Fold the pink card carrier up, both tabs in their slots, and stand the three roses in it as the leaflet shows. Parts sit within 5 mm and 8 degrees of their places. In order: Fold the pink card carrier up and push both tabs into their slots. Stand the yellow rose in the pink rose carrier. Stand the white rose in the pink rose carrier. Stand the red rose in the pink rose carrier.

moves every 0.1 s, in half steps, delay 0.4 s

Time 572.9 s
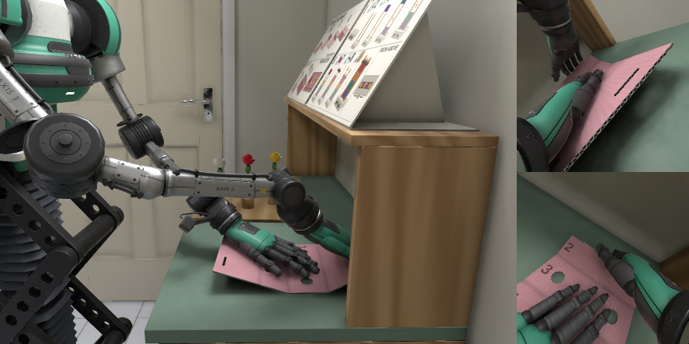C514 R535591424496597524599501514000t564596580i523581605m504584611r487578606l468569591e436527379 L506603430524596489413527541032t556396574i527355595m504343597r482353594l461377585e423541510

R454482508l501498499 Lt499500500m501512512
R453494506 Lt499499500i500503503
R455506504i500496499 Li500503503m501511512
R468512502l500498500 Lt499499500
R500504500i500496499 Lt499500500m501512512
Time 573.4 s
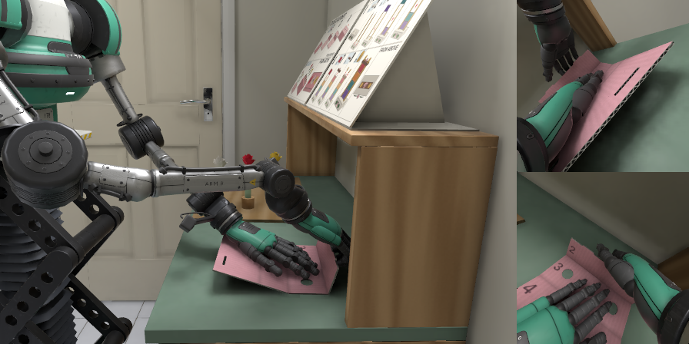C514 R530587425495597524599501517000t564596580i523582605m504584611r487578606l468569591e431529374 L507603430524596488413527541030t556396574i527357597m504346600r482355597l461377585e423541510

R528496497l499501501
R543492493493506504500 Li499503503m501511511
R547494488488510507500 L493520504m501512512
R542494484481514509500l500501500 L492502506507496512500
R534492482478518511500 L490482508505494512500t499499500e511494511
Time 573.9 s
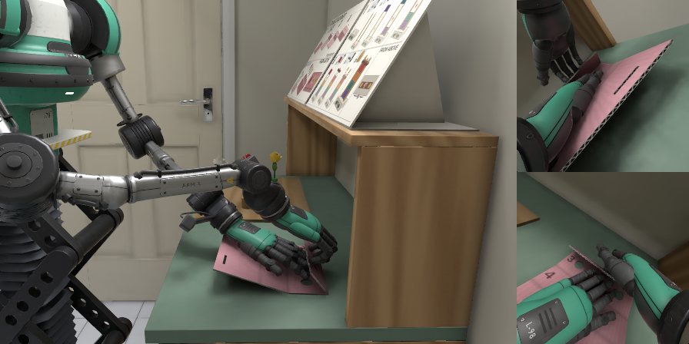C514 R522586427496597524598499517000t564596580i523580604m504585611r486579606l469567590e425532370 L507603430524596489413527541029t556396574i527357598m504346601r482356598l461377585e423541510

R529488483476520510500i500501501 L486464506504494509500t501500500i499501501r501504504
R525488486476518510500i500502501 L480454505t502501500i500498498m499509508r500500501
R518490488481512507500 L464454503t501500500i501497497m499500500r499495495
R512494493489508503500 L447466504500498500500m499493494r499494494
R505498495 L424492504498498493500m500491492r499496495
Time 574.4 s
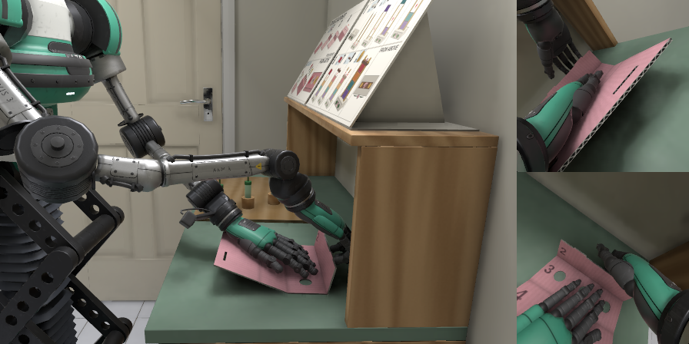C514 R532584423491599512599508507000t564596580i523578604m504584611r487578606l468569591e435527378 L506600431522597490411524540026t554396574i526360600m506350606r484360602l461377585e423541512

L405514505495500488500m500493492e428518534
R498498499500500500500 L397524507494500484500m500495494e418516534
L399524506494500484500
L418520503493500488500
L441516503496500491500
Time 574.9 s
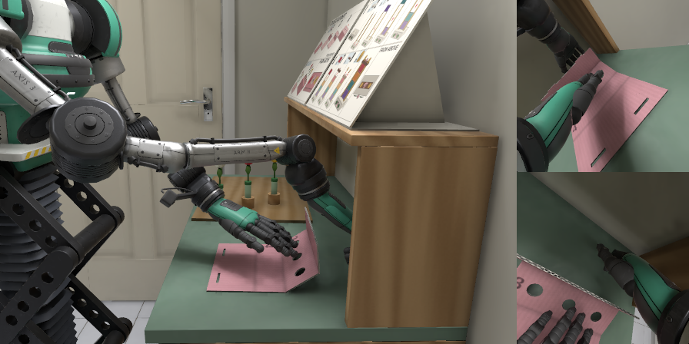C514 R536582420486599500599514495000t564596580i523580605m504584611r487578606l468569591e442522384 L494592432522597491411524538027t556396574i527357597m505351608r483356598l461377585e417542518

L469508500
hold
hold
hold
hold
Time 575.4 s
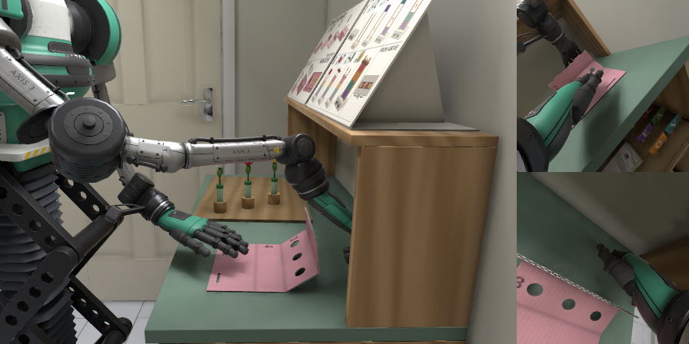C514 R536582420486599500599514495000t564596580i523580605m504584611r487578606l468569591e442522384 L472597433534593486414537536029t556396574i527357597m505346602r483356597l461377585e398545524

R500500500
R499502502 L499502502
hold
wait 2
Ri499495503m500495503r501495503l499496502 L500500500
Rl501496502
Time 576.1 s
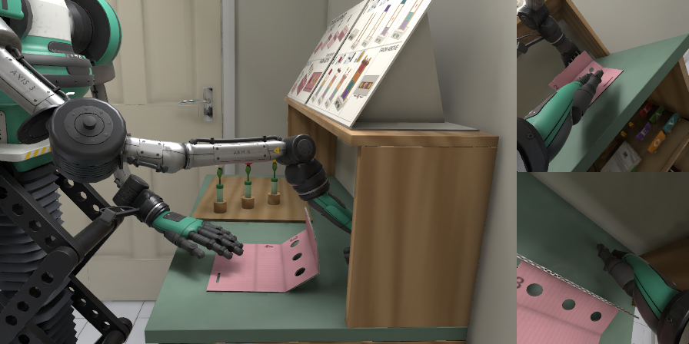C514 R536582420486599500599514495000t564596580i523580605m504584611r487578606l468569591e442522384 L471598433535593486415537536029t556396574i527357597m505346602r483356597l461377585e397545524

Ri499495503m500495503r501495503l502496502
Ri499495502m500497503r501498503l502496502
Ri499495502m500499503r500500503l502496502
Ri500495502m500500503r500502503l501496502
Ri500495502m500502503r500503503l501496502
Ri500495502m500503503r500503503l500496502
Ri499495502m500503503r500503502l501496502
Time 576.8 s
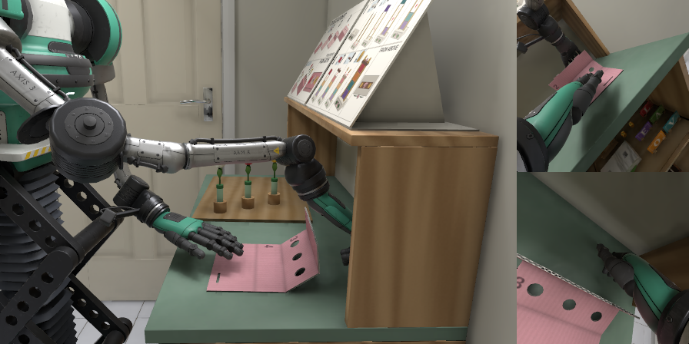C514 R536582420486599500599514495000t564596580i522574609m504579615r488573610l470564594e442522384 L471598433535593486415537536029t556396574i527357597m505346602r483356597l461377585e397545524

Ri499495502m500503502r500503502l501496501
Ri500494501m500504502r500504502l501497502
Ri500494501m500504502r500503502l500499502
Ri500494501m500503502r500503502l500501502 L498502499
Ri499494501m500503502r500503502l499502502 L490514497498498499500
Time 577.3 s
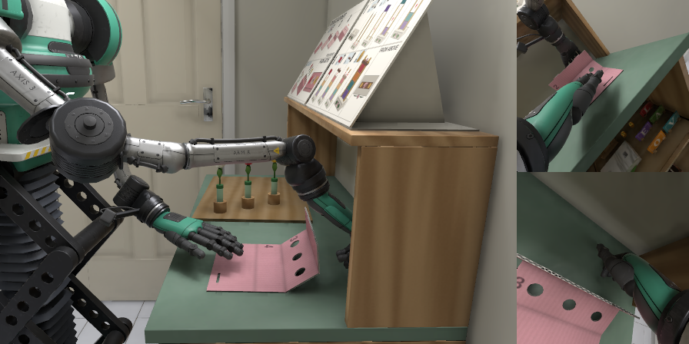C514 R536582420486599500599514495000t564596580i522566612m504581620r488577615l471558597e442522384 L471598433535593486415537536029t556396574i527357597m505346602r483356597l461377585e397545524

Ri499494501m500503502r500503502l500503502 L483530493498496499500
Ri500497501m500503502r500503502l500502502 L487538494500496500500
R498500501499500502500i500500502m500503502r500504502l500502502 L494540498
R485500502500498508500i500502503r500504502l500502502 L498538499
R467502506500498516500r500504501l499502502 L500534500r500500501
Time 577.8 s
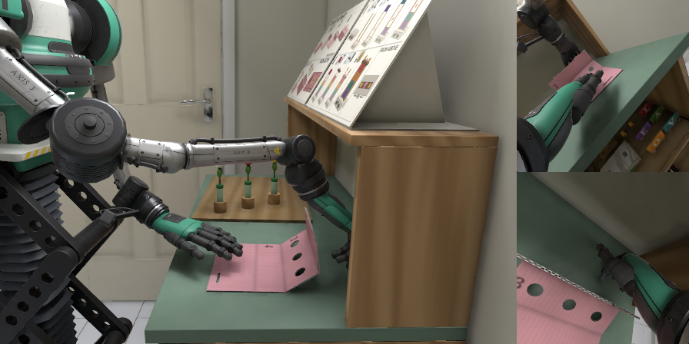C514 R536582420486599500599514495000t564596580i521558614m504586623r488582617l472556600e442522384 L471598433535593486415537536029t556396574i527357597m505346602r483356597l461377585e396545524

R453504506502498523500i500502502r500504501l499503502e498500491 L498528501m500503503r500501502
R445504506501496527500i500503503e497500489 Ll499500500
R445502504501496527500l500503502 Lr500505505l499501502
R446500502501498525500i500502502l500503502 Li500504505m500506508r500505506
R450488501501500519500i500503502 Li500505506r500506507l500502503
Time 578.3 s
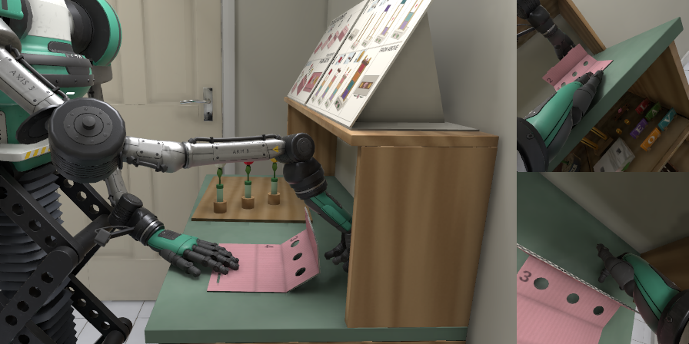C514 R532582421480598500598520496000t564596580i521556618m504591626r488588621l471560604e441523384 L469607432537592486415540534033t556396574i527354593m504343597r482352594l460376584e393546520

R458474501500500515500i500502502l500502501 Li501506507m501507509r500505506l500503504
R461464500500500506500i501500502l500503501 Li501506507r501506507l500503504
R458460501501502496500i501497501l500503501 Li501507508m501508509r501506507l500503504
R452462499505502491500i501494501l500503501 L497518503i501507508m501508509r501506507l500504504
R448468500507502489500i500494500l499503501 Li501508509m501509509r501507508l501505505
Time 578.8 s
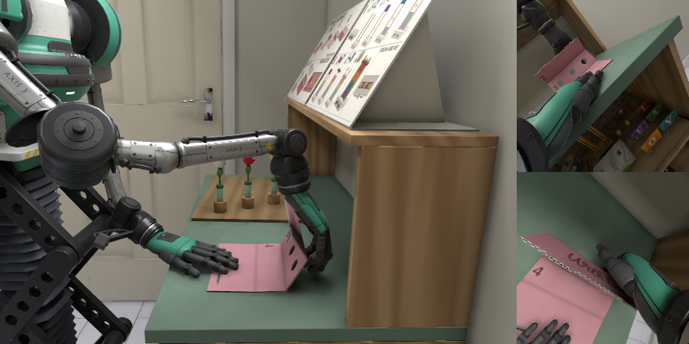C514 R517582422460592501592540498000t564596580i521563622m504591626r488591621l471565607e439524380 L469608432539591485415542533033t556396574i526353593m504343597r482352593l460375583e393546519

R444478499508504492500i499494500 Lm501508509r501507508
R444486499509504496500i498492499l499503501 Li501508508m501509509l500502502
R444496499510502501500i497491498 Lm501508509r501507507
R449504498508502502500i497492498l500503501 Li501508508l500501501
R461512498i498498498l500503501 Lm501508509r501507507
